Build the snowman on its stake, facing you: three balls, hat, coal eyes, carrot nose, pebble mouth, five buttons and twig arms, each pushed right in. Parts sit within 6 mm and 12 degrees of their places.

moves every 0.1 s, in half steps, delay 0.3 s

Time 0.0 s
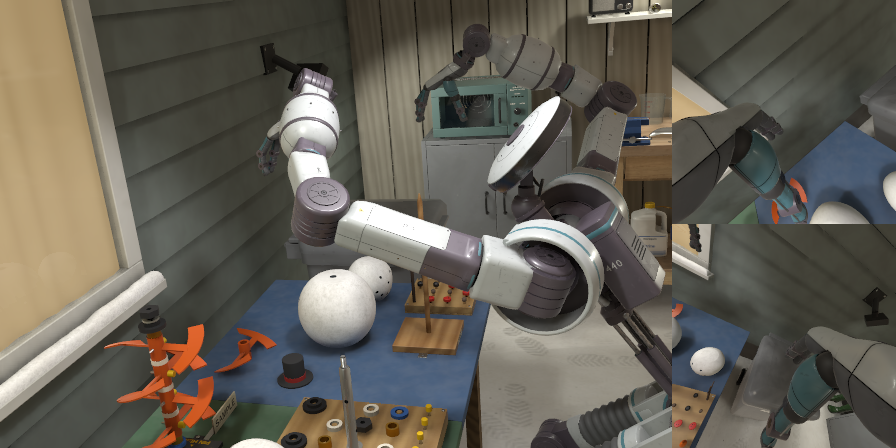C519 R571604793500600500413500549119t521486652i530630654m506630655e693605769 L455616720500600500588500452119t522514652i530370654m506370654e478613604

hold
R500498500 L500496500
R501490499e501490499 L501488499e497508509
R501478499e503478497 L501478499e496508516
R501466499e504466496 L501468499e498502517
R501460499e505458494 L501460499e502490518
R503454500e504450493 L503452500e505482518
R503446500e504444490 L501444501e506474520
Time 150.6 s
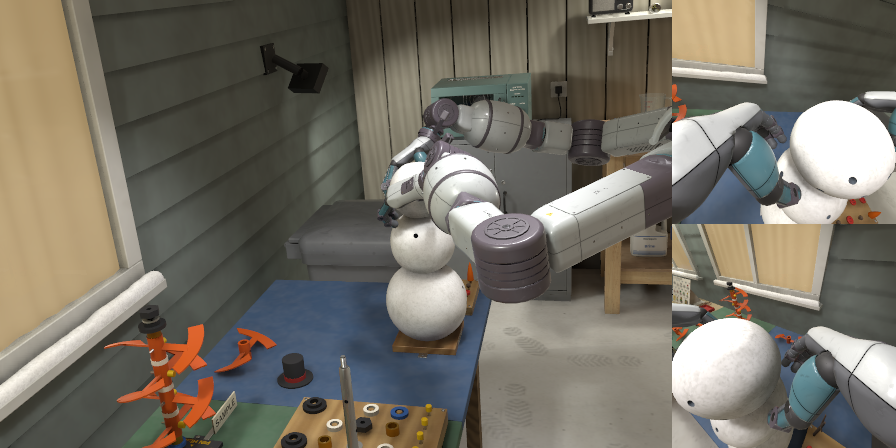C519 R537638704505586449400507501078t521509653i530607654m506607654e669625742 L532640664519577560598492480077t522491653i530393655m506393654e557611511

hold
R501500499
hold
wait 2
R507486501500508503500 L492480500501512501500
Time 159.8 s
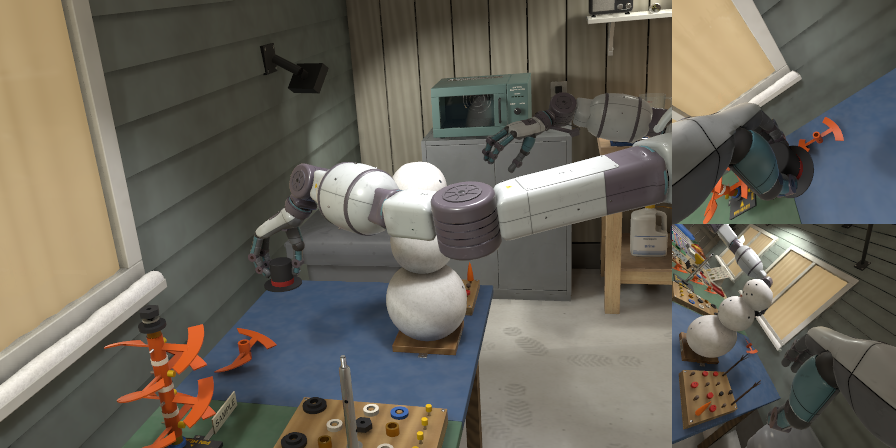C519 R613641776444583503425450457078t521509653i530607654m506607654e766628752 L449656647500600501595501469047t522477653i530410655m505409654e546604548

hold
hold
B500499501
B499496503
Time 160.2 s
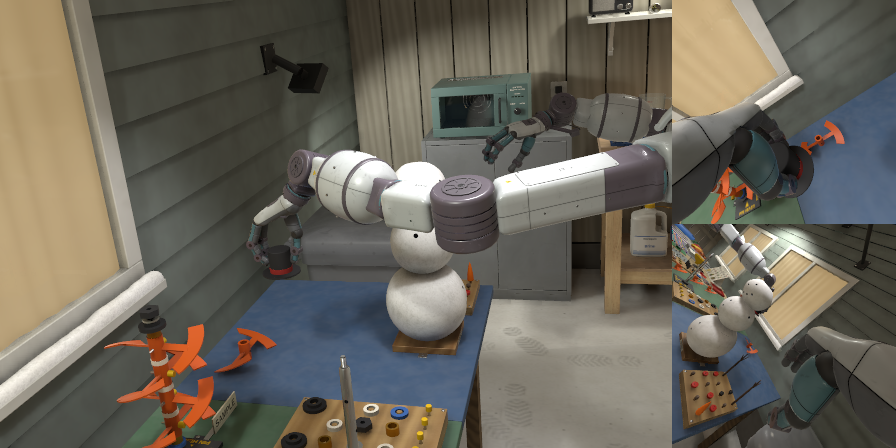C519 R613641776444583503425450457078t521509653i530607654m506607654e766628752 L449652646500600501595500469047t522477653i530410655m505409654e546603548

B497491507
B496486510
B495481514
B494477517
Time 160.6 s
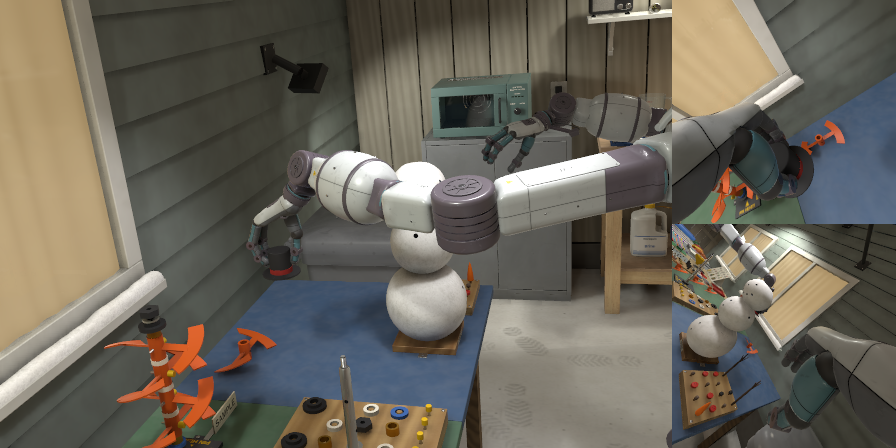C519 R612641776444583502425450456078t521509653i530607654m506607654e766628753 L449653645500600501595500470047t522477653i530410655m505409654e547603547

L501498501 B493473521
B492470523
B492467525
B491464527
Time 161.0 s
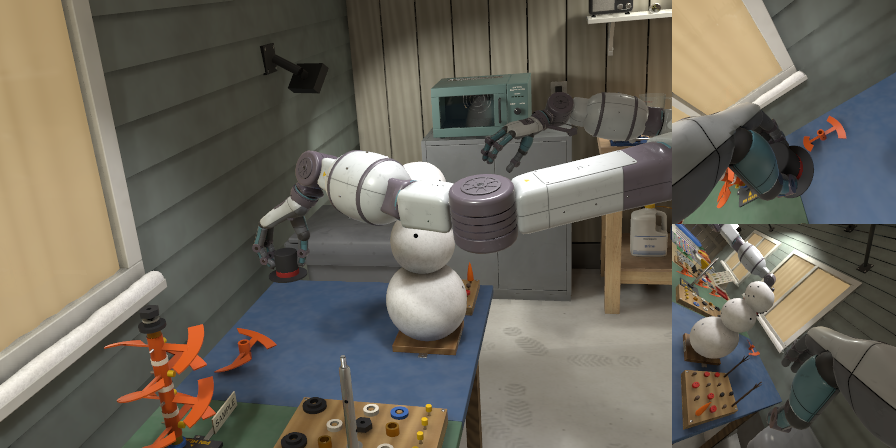C519 R612641778444583500427450453078t521509653i530607654m506607654e766628762 L455652639500600501597500474047t522477653i530410655m505409654e557603546

B490461529
B490460531
B490459531
B490459531
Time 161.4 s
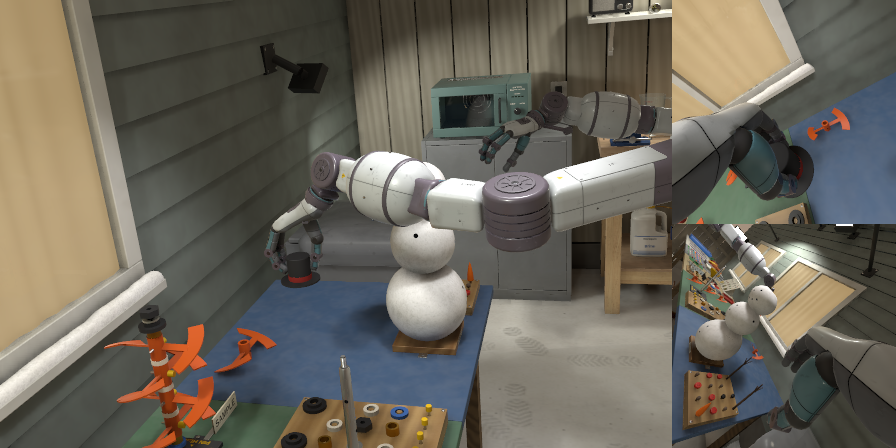C519 R610641779444583496431450447078t521509653i530607654m506607654e765628775 L463652629500600501598500482047t522477653i530410655m505409654e573603544

B490460530
B490461530
B491462529
B491464528
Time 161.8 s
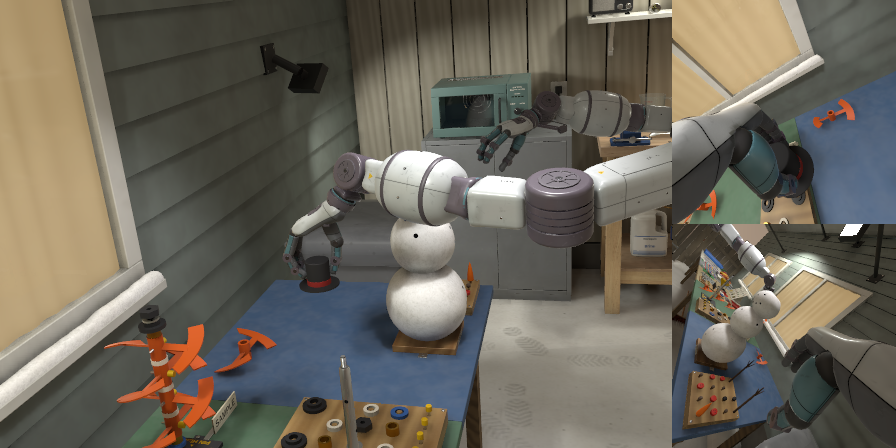C519 R608641782445583491436450442078t521509653i530607654m506607654e762628791 L475652619500600501600500490047t522477653i530410655m505409654e591603544

B492467525
B492470522
B493474520
B494478517
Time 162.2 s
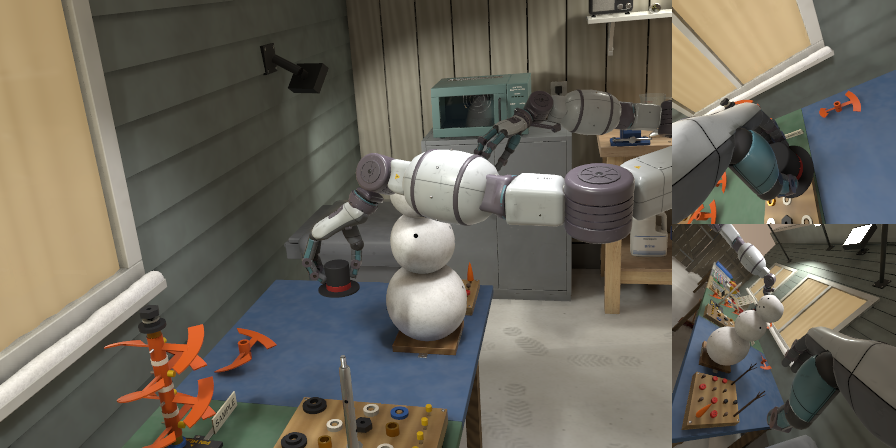C519 R606641783445583486441450437078t521509653i530607654m506607654e759628804 L486652611500600501600500498047t522477653i530410655m505409654e608603544

B495482514
B497487510
B498492507
hold
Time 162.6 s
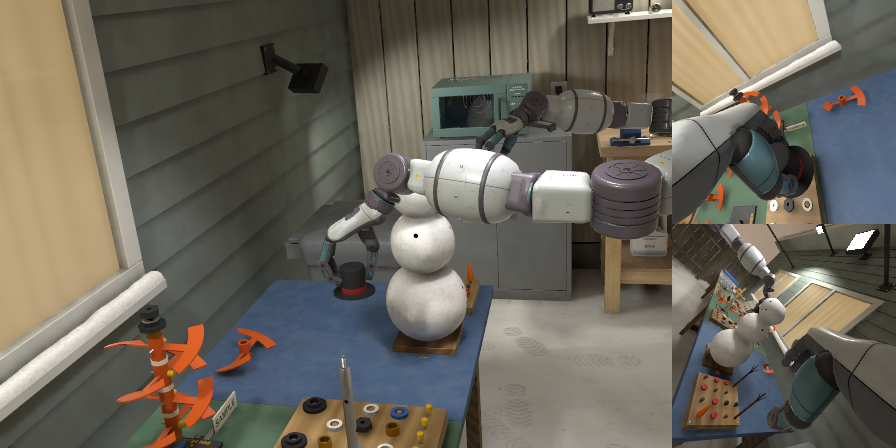C519 R604641784446583484444450434078t521509653i530607654m506607654e756628812 L493652606500600501600500503047t522477653i530410655m505409654e618603546

hold
hold
hold
hold
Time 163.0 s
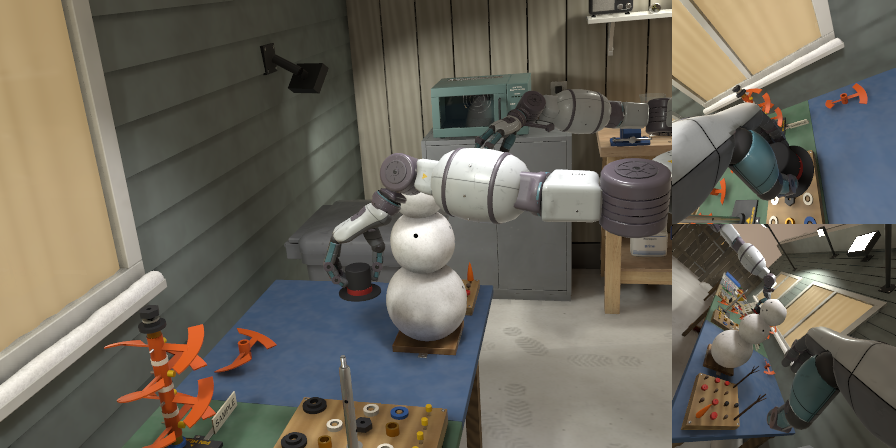C519 R604641784446583483445450433078t521509653i530607654m506607654e755628814 L495652605500600501600500504047t522477653i530410655m505409654e620603546

hold
hold
hold
hold
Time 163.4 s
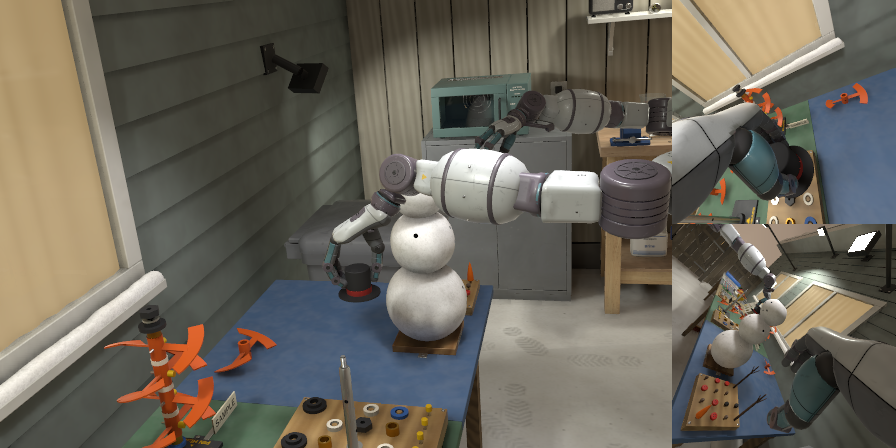C519 R604641784446583483445450433078t521509653i530607654m506607654e755628814 L495652605500600501600500504047t522477653i530410655m505409654e620603546

L512474519500506500500
L525446543500512500500
R503498500 L534418563500518500500
L539414570500520500500
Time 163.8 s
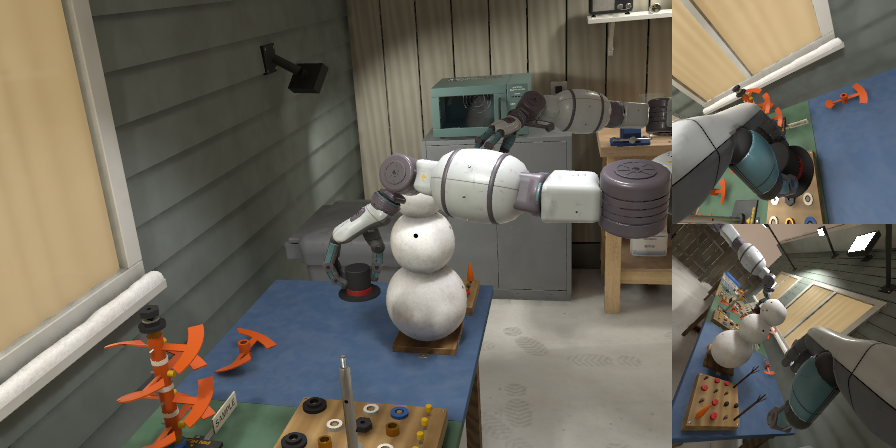C519 R604641784446583483445450433078t521509653i530607654m506607654e755628814 L495651605500600501600500503047t522477653i530410655m505409654e620603546

L540410574500522500500e492464509
L539410572499522499500
R500500500 L539410570499520499500
L539412572501520499500
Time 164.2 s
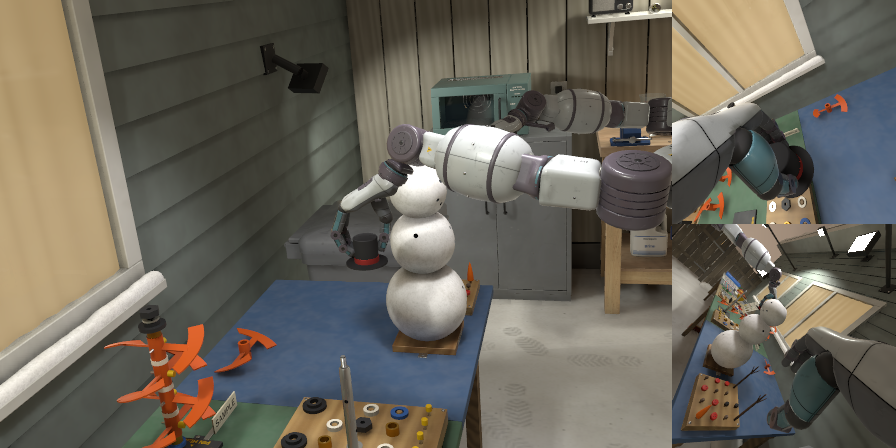C519 R604641784446583483445450433078t521509653i530607654m506607654e756628814 L503634619499600501599501490047t522477653i530410655m505409654e620597546

R503500500 L540410574501522499500
L540410574500522500500e488460527
L542412572500522500500e488458530
L542416575499520499500e488460533
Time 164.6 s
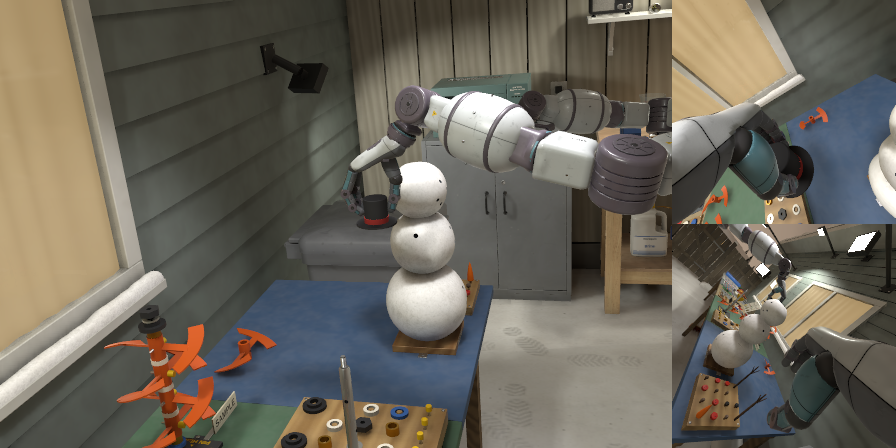C519 R604641784446583483445450433078t521509653i530607654m506607654e756628814 L511616633500600501597500475047t522477653i530410655m505409654e617591550

L545428584500522497500e484468543
R501502499 L549448591499522499500e484478543
L552466599500522500500e487486540
R503500500 L557488603500522500500e486494541
